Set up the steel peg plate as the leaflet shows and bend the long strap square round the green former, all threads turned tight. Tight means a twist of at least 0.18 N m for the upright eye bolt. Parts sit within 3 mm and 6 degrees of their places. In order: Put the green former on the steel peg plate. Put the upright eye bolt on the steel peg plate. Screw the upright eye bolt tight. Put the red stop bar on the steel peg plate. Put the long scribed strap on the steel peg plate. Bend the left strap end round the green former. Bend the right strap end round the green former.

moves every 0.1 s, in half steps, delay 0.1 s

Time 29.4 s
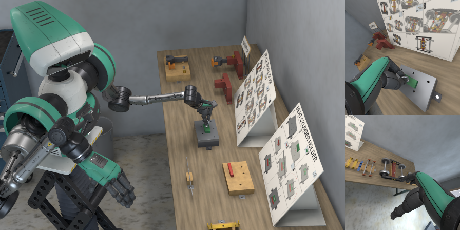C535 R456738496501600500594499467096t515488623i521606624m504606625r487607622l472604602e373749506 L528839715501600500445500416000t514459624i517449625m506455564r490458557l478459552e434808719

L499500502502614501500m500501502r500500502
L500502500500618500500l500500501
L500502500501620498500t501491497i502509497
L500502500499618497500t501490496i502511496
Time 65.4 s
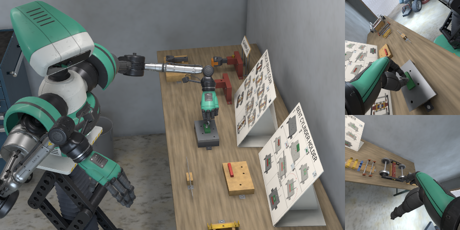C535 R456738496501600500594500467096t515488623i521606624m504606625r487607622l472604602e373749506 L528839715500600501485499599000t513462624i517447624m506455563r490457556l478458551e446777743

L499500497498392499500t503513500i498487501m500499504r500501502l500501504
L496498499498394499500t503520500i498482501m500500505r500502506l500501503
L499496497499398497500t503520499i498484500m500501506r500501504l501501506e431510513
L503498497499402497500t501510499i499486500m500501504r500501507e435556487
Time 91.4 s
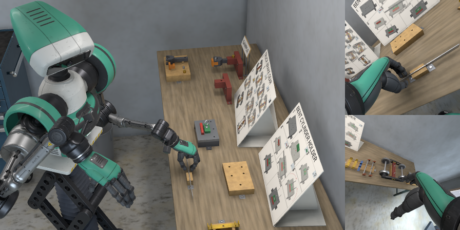C535 R456738496501600500594499467096t515488623i521606624m504606625r487607622l472604602e373749506 L506853653500600500400500491011t515466624i524441625m506440625r490460566l478461560e416816703

Lt500496500i500505500m500504500
Lt500496500i500506500m500504500
Lt500496500m500505500
Lt500496500m500505500
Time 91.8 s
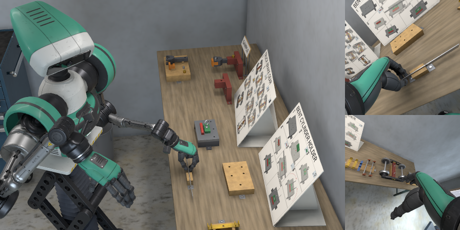C535 R456738496501600500594499467096t515488623i521606624m504606625r487607622l472604602e373749506 L506853653500600500400500491002t515462624i524447626m507445625r490460566l478461560e416816703

Lt500499500i499502499m500502500
Lt500493497i498505498m499501498r500500499l501500499
Lt501486494i497508497m499504497r500500497l501500497
Lt502481492i497510496m499506496
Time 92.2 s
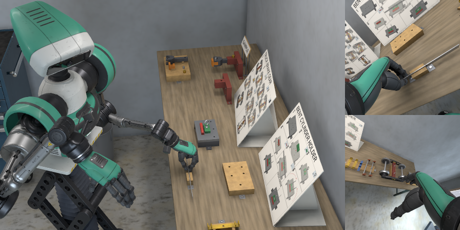C535 R456738496501600500594499467096t515488623i521606624m504606625r487607622l472604602e373749506 L506853653500600500400500491000t515460624i524448626m506447624r490460565l479461559e416816703

L500498500i497511496m500507497r500500497
L500488500t502484494r500500497l501500497
L500472500
L499452502m499506497r500500497
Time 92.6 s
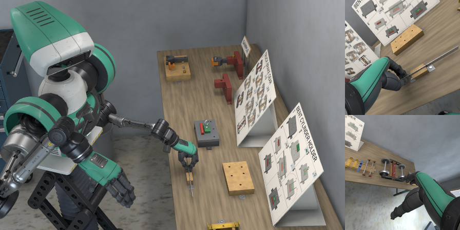C535 R456738496501600500594499467096t515488623i521606624m504606625r487607622l472604602e373749506 L506851653500600500400500491000t515460624i524448626m507448624r490460562l479461556e416816703

L500440506498502499500r500500497l500500498
L507442532
L512452565499500497500
L516472594499500497500t502483493r500499498l500499498
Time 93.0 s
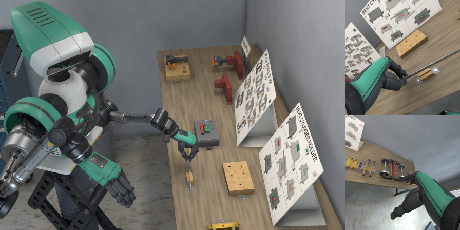C535 R456738496501600500594499467096t515488623i521606624m504606625r487607622l472604602e373749506 L507839659501600499400501492000t515460624i523449626m506448624r490460559l479461553e417815707

L520490607497500497500
L520500614497500497500
L520500614499500496500r500499499l500499499
L520500614499500496500
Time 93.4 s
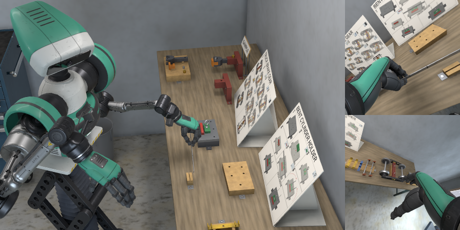C535 R456738496501600500594499467096t515488623i521606624m504606625r487607622l472604602e373749506 L511838678503600497400502492000t515460624i523449626m506447624r490459557l479460552e413811715

L520502614499500496500
L520502614497500495500r499499499l500499500e479466546
L520502614497500495500
L518502607499500496500
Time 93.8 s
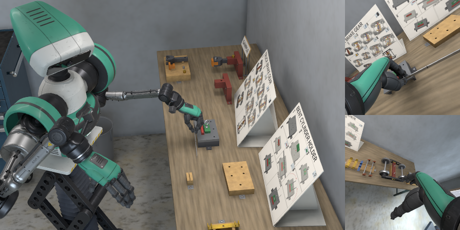C535 R456738496501600500594500467096t515488623i521606624m504606625r487607622l472604602e373749506 L515838701506600496400506493000t515460624i523449626m506447624r490458556l478459551e408805725

L517506596499500496500
L514510580
L511512569
L509514551
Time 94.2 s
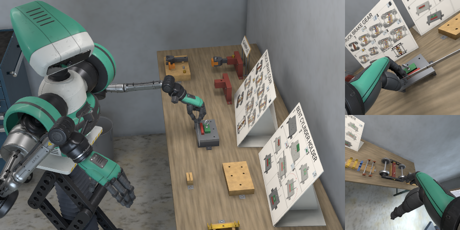C535 R456738496501600500594499467096t515488623i521606624m504606625r487607622l472604602e373749506 L518840721508600495401508493000t515460624i523449626m506447624r490458556l478458551e407800732

L507510536
L505506518
hold
hold
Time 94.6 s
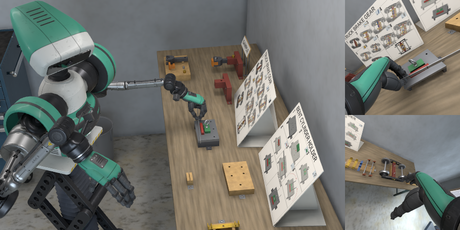C535 R456738496501600500594499467096t515488623i521606624m504606625r487607622l472604602e373749506 L519842727508600496401508493000t515460624i523449626m506447624r490458556l478458551e407799733

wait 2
L502500501
L506500500497496501500
L511502499497494501500
L511502499498494499500
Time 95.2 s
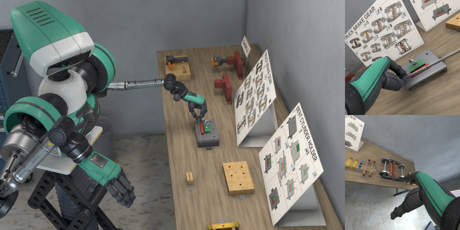C535 R456738496501600500594499467096t515488623i521606624m504606625r487607622l472604602e373749506 L520842726508600495401508492000t515460624i523449626m506447624r490458556l478458551e408799732

L511502499498494499500
L511502499498494499500
L508506501
L508508502500498500500
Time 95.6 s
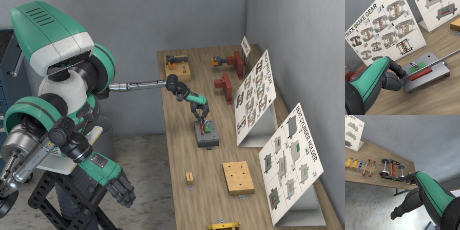C535 R456738496501600500594499467096t515488623i521606624m504606625r487607622l472604602e373749506 L522843726508599494401507487000t515460624i523449626m506447624r490458556l478458551e410800731

L506510502
L506510500
L503510499
L500510500
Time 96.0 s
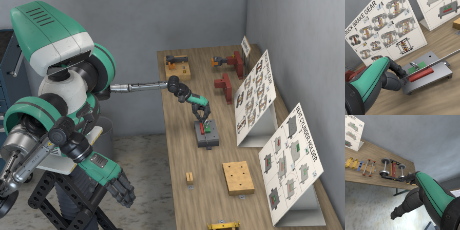C535 R456738496501600500594499467096t515488623i521606624m504606625r487607622l472604602e373749506 L524845726508599494401507486000t515460624i523449626m506447624r490458556l478458551e411801731

L498510499
L498510499
L500510500
L500512500
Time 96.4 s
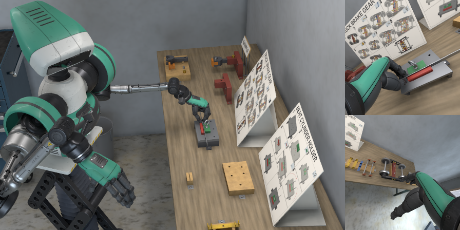C535 R456738496501600500594499467096t515488623i521606624m504606625r487607622l472604602e373749506 L524847726509599494401508486000t515460624i523449626m506447624r490458556l478458551e411801730

L500500500t501484494m500505498r500499499
hold
hold
hold
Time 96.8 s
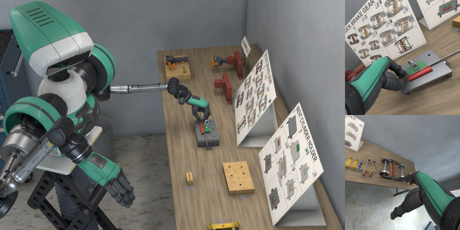C535 R456738496501600500594499467096t515488623i521606624m504606625r487607622l472604602e373749506 L524847726508599494401507486000t514460624i523449626m506447625r490457556l478458551e411801730

hold
hold
Lt501487495i498509496
Lt500494498i499504499m500502499
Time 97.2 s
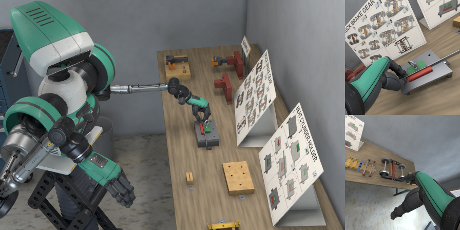C535 R456738496501600500594499467096t515488623i521606624m504606625r487607622l472604602e373749506 L524847726508599494401507486000t514460624i523449626m506447625r490457556l478458551e411801730

Lt500501500i500499500m500499500
Lt500501500
Lt500502500i500496501m500498500
Lt500502500i500496500m500498500
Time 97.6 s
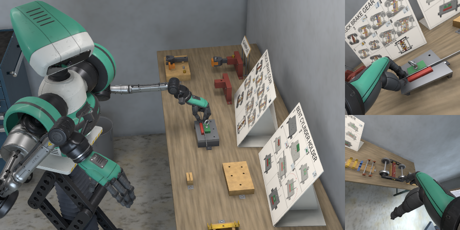C535 R456738496501600500594499467096t515488623i521606624m504606625r487607622l472604602e373749506 L524847726508599494401508486000t514462624i523448626m506446625r490457556l478458551e411801730

Lt500504500i500493500m500495500r500500501
Lt500512500i500486499m500490500r500501502l500500503
Lt501515500i500486499r500502506l500501504
Lt501515501i500492499r500501504l501502506
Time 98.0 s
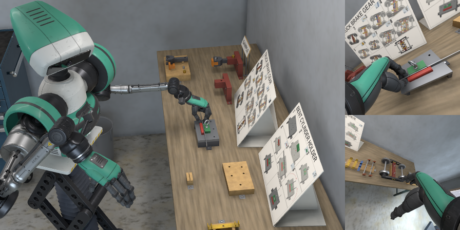C535 R456738496501600500594499467096t515488623i521606624m504606625r487607622l472604602e373749506 L524847726508599494401507486007t515464623i523443626m506441625r490457557l478458551e411801730

Lt501512501r500503504l501501503
Lt500508501r500502504
Li501501500l500500502
hold
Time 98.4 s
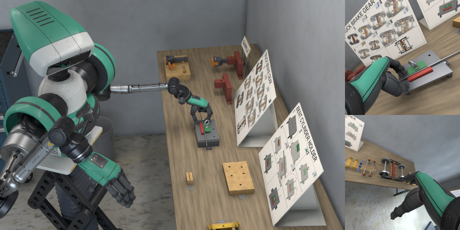C535 R456738496501600500594499467096t515488623i521606624m504606625r487607622l472604602e373749506 L524846726508599494401507486027t516477624i523434625m506435625r490461563l478460556e411801730

L499500502t499503501r500499502
L498500512501502503500t499502501
L498500525503504505500t499501501l501500501
L499500542506506508500t499499501
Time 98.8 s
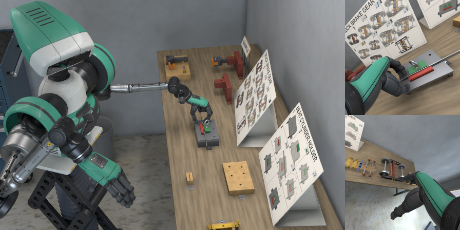C535 R456738496501600500594499467096t515488623i521606624m504606625r487607622l472604602e373749506 L523846728507600495401506487029t515479625i524435626m506435625r490460565l478460558e412801731

L498500556509506511500t499498500l500501501
L498508556508506509500t499497500l500501501
L499518548504504506500t500496500
L500524534t500495500
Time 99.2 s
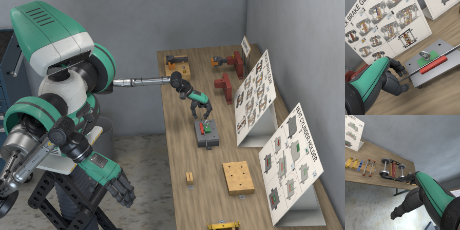C535 R456738496501600500594499467096t515488623i521606624m504606625r487607622l472604602e373749506 L523848739500600499400500492026t515476625i524435626m506435625r490460566l478461560e414796736

L501522523
L500514513t500497499
L500506506
hold
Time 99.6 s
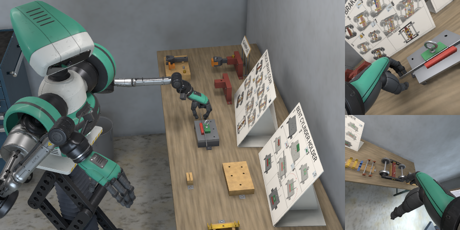C535 R456738496501600500594499467096t515488623i521606624m504606625r487607622l472604602e373749506 L523851743500600500400500492022t515472624i524435626m506435625r490460566l478461560e415796736

hold
hold
L513500500
L525502502
L535500503
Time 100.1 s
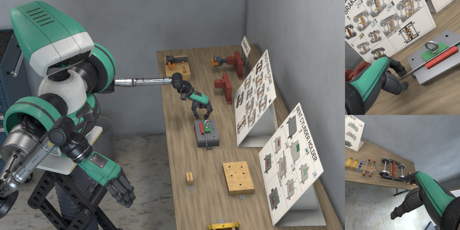C535 R456738496501600500594499467096t515488623i521606624m504606625r487607622l472604602e373749506 L524852743500600500400500492022t515471624i524435626m506435625r490460566l478461560e416796736

L537500502
L537498502
L539496502
L542496501501502498500t501490499
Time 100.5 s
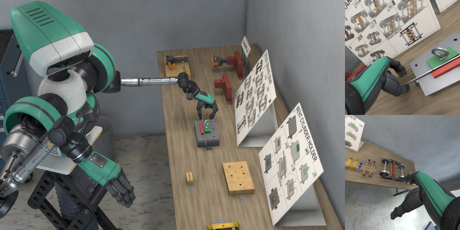C535 R455738496501600500595499467096t515488623i521606624m504606625r487607622l472604602e373749506 L530852743499600499400499492033t514483625i524435626m506435625r490460566l478461560e423796736

L547496498501508498500t501483499
L551498491501516498500t501474498
L553496486501524498500t502466497
L556496483501530498500t503456496
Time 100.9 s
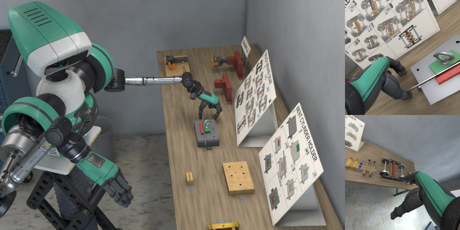C535 R454738496501600500595499467096t515488623i521606624m504606625r487607622l472604602e373749506 L535852743499600500400499499052t513502624i524435626m506435625r490460566l478461560e429795736

L560496477501530498500t504449495
L559496473501530498500t504445493
L555496467498530499500t504444491
L552496464498532499500
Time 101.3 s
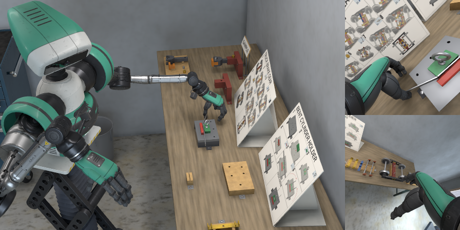C535 R454738497501600500595499467096t515488623i521606624m504606625r487607622l472604602e373749506 L540852740500600501402499520047t512497625i524435626m506435625r490460566l478461560e436793736

L548496461498530499500t505450491
L548496457501530498500
L545496454501530498500
L541496450500530500500
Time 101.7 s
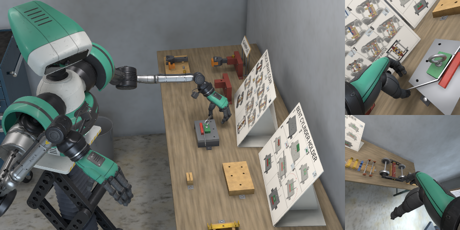C535 R454737497501600500595499467096t515488623i521606624m504606625r487607622l472604602e373749506 L545852734500600501410499543043t511493625i524435626m506435625r490460566l478461560e444792734

L538496447498530499500t506453492
L536496442498530499500
L532494441498532499500
L529496438500532500500t507455492
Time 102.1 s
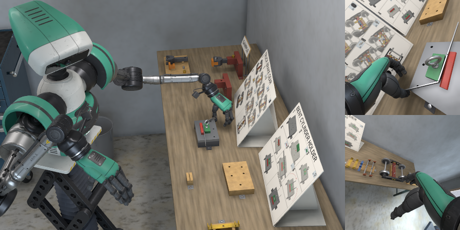C535 R455737498501600500595499467096t515488623i521606624m504606625r487607622l472604602e373749506 L547852729500600501421500561041t509491625i524435626m506435625r490460566l478461560e450791731

L525496437500530500500t508455493
L522496433500530500500t508456493
L519494430497530501500t509456493
L515496429499532502500t510456493
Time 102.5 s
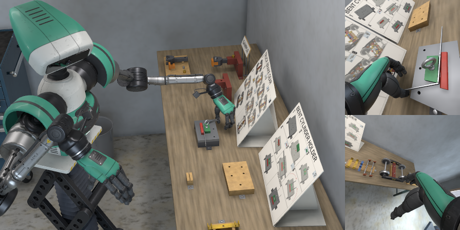C535 R455737498501600500595499467096t515488623i521606624m504606625r487607622l472604602e373749506 L548852724501600501434500575041t508491625i524435626m506435625r490460566l478461560e454790728

L511496428500532500500t511456493
L505496428500532500500t512456493
L500496429499530502500t512456493
L499496432499524502500t514457493
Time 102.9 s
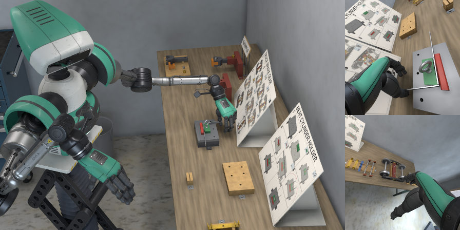C535 R456737498501600500595499467096t515488623i521606624m504606625r487607622l472604602e373749506 L548852717501600500454500589041t507491625i524435626m506435625r490460566l478461560e460789725

L501496439499516502500
Lt515457493
L502496454t516457493
Lt516457493
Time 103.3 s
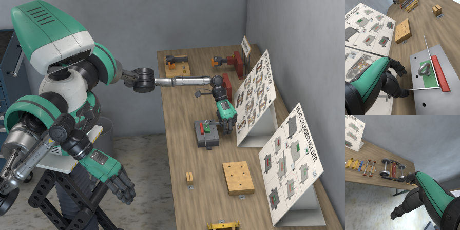C535 R456737498501600500595499467096t515488623i521606624m504606625r487607622l472604602e373749506 L548852715500600500460500592041t507491625i524435626m506435625r490460566l478461560e461789724

Lt517457493
hold
Lt518457493
hold
Lt519457493
L500498454
L502498450
L500498448t519457493
L500498448
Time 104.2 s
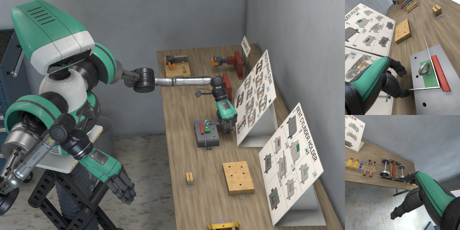C535 R456737498501600499595499467096t515488623i521606624m504606625r487607622l472604602e373749506 L548852715500600500460500592042t509492625i524435626m506435625r490460566l478461560e461789723

Lt520456493
hold
Lt521456493
hold
L500498449502498501500t521456493
Lt521456493
hold
L498498453t523472497i500483500m500483500
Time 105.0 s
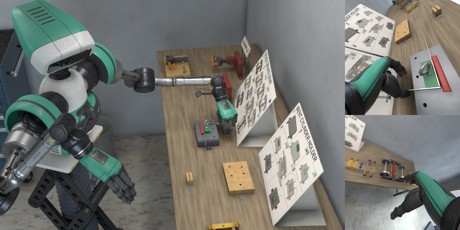C535 R456737499501600499595499467096t515488623i521606624m504606625r487607622l472604602e373749506 L548852715500600499461501592043t510493625i524435626m506435625r490460566l478461560e462789723

L497498463
L497498476t524472497m500486500
L495500488
L492500498
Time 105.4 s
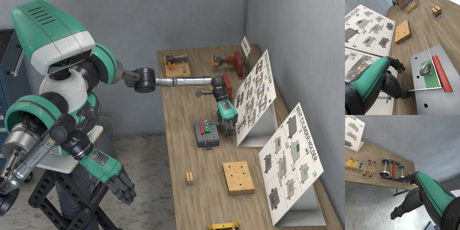C535 R456737498500600500594499467096t515488623i521606624m504606625r487607622l472604602e373749506 L548852715500600499462501592061t513495625i524419626m506419625r490460566l478461560e462788723

L490502505t519472496
L494502511t512475496
L498502514t508481496
L499500516t502488498
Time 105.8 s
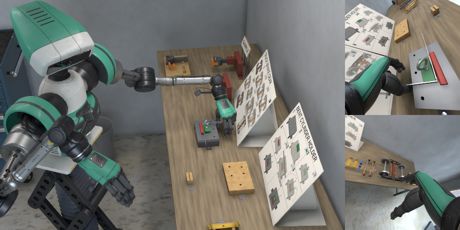C535 R455738496501600500594499467096t515488623i521606624m504606625r487607622l472604602e373749506 L547852718500600499461501592044t529477624i524418626m506418625r490460566l478461560e463787723

L499498516t499495499
L499492516t496502501
L499482510t493509502
L499468504t488516502
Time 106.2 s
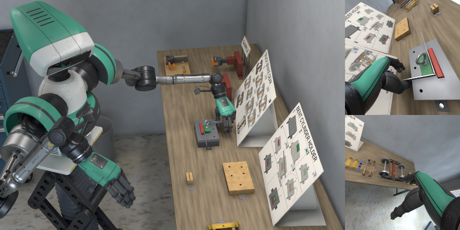C535 R456738496501600500594500467096t515488623i521606624m504606625r487607622l472604602e373749506 L547852721500600500460500592037t529470623i524418626m506418625r490460566l478461560e463786724

L497450497t489515501
L495442488500492500500t492497500i500504500m500504500
L494456475500478500500i500510500m500509500
L490476465500466500500t498488500i500512500m500512500
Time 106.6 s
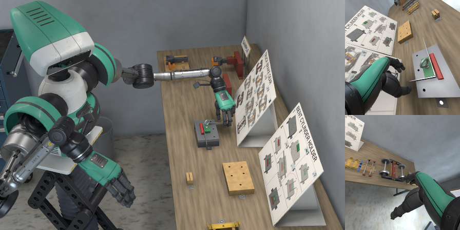C535 R456738496501600500594500467096t515488623i521606624m504606625r487607622l472604602e373749506 L546843721500600500458500591051t517484625i524419626m506419625r490460566l478461560e459786728

L486486458500462500500t499496500i500513500m500512500
L488488454498460499500t500497500i500506500m500505500e451514522
L488490454498460499500t500498500i500505500m500505500
L488492454497460501500t501494498i499503499m500502499l500500499
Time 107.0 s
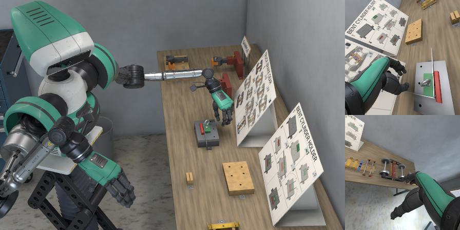C535 R456738496501600500594500467096t515488623i521606624m504606625r487607622l472604602e373749506 L544839713500600501437499578027t515474625i524433626m506432625r490460566l478461560e449789733

L485494455497460501500t500501500i500502500m500501500l501500500
L483494456498460499500t500495499i499503499m500502499
L481496460500460500500t501487496i499507498m500506498r500499498l501500498
L480500464500460500500t500501500i500499500m500499500r500500501l500500501
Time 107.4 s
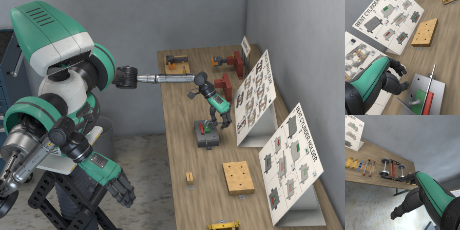C535 R456738496501600500594500467096t515488623i521606624m504606625r487607622l472604602e373749506 L541837703500600500416500554020t515470624i524436625m506434625r490460566l479461560e439792735

L480504466499460502500m500499501r500500501l500500501
L481504468499460502500t499509503l500500501
L478504470500460500500
L478506472500460500500
